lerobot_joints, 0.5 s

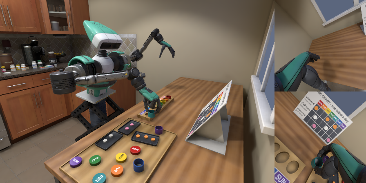R joints 108 64 -95 119 63 -69 59, 530 -200 89, 0 0 -100, 100 3 0, 32, tips 15 24 124, 24 70 125, 6 71 125, -10 43 56, -22 42 51. L joints 124 85 -72 112 78 -104 45, 430 421 310, 1 0 -100, -91 -42 -1, 96, tips 15 12 123, 21 -106 124, 4 -106 125, -13 -107 122, -28 -104 102. Torso joints 207. Base. Camera 776 -893 464, -41 85 -34, 90 43 0
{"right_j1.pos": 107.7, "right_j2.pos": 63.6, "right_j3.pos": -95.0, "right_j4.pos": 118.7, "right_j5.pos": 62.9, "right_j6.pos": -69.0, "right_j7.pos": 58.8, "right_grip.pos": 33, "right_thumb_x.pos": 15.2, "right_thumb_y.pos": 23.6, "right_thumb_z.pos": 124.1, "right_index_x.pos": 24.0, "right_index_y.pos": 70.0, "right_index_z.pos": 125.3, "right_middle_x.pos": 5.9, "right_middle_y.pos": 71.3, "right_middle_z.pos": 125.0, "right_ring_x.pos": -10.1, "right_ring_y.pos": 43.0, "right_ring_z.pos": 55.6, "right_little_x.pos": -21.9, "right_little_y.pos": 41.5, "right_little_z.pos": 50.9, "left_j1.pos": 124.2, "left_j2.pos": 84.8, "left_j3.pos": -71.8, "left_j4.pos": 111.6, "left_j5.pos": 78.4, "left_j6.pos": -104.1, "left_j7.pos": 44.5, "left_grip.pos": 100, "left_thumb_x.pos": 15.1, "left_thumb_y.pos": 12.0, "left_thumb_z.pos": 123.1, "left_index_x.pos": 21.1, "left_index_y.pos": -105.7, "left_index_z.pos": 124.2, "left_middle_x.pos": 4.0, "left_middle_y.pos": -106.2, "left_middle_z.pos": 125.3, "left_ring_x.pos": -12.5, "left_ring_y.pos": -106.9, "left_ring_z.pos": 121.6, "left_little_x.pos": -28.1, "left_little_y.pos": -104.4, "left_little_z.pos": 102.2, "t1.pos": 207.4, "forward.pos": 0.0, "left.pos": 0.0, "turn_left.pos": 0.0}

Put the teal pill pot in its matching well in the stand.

{"right_j1.pos": 106.9, "right_j2.pos": 44.5, "right_j3.pos": -95.0, "right_j4.pos": 119.3, "right_j5.pos": 58.5, "right_j6.pos": -77.6, "right_j7.pos": 77.1, "right_grip.pos": 18, "right_thumb_x.pos": 16.2, "right_thumb_y.pos": 37.5, "right_thumb_z.pos": 121.0, "right_index_x.pos": 22.6, "right_index_y.pos": 63.6, "right_index_z.pos": 123.4, "right_middle_x.pos": 6.5, "right_middle_y.pos": 64.4, "right_middle_z.pos": 123.1, "right_ring_x.pos": -10.4, "right_ring_y.pos": 42.4, "right_ring_z.pos": 55.7, "right_little_x.pos": -21.4, "right_little_y.pos": 41.5, "right_little_z.pos": 50.9, "left_j1.pos": 124.2, "left_j2.pos": 84.9, "left_j3.pos": -71.8, "left_j4.pos": 111.7, "left_j5.pos": 78.4, "left_j6.pos": -104.0, "left_j7.pos": 44.6, "left_grip.pos": 100, "left_thumb_x.pos": 15.1, "left_thumb_y.pos": 12.0, "left_thumb_z.pos": 123.1, "left_index_x.pos": 21.1, "left_index_y.pos": -105.7, "left_index_z.pos": 124.2, "left_middle_x.pos": 4.0, "left_middle_y.pos": -106.2, "left_middle_z.pos": 125.3, "left_ring_x.pos": -12.5, "left_ring_y.pos": -106.9, "left_ring_z.pos": 121.6, "left_little_x.pos": -28.1, "left_little_y.pos": -104.4, "left_little_z.pos": 102.2, "t1.pos": 207.5, "forward.pos": 0.0, "left.pos": 0.0, "turn_left.pos": 0.0}
